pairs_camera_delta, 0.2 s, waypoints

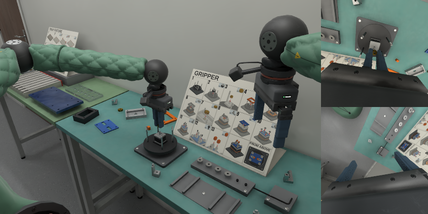R 253 48 606, 5 89 46, -3 -46 89, 110. L -5 63 985, 6 88 46, -73 -28 62, 12. Camera 1487, -5 -89 -46

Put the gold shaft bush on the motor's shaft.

R: position x=+0 y=+0 z=+0 | L: position x=+1 y=+5 z=+2 grip=-12
